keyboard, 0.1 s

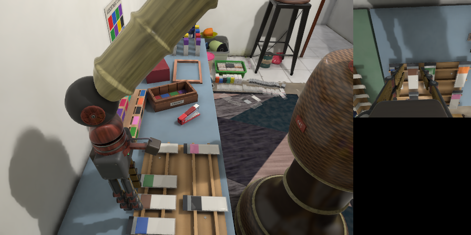R -101 494 292, 12 99 0, 3 0 100, 48. Camera 553, 0 65 76, 100 0 0

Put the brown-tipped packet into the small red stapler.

> f5
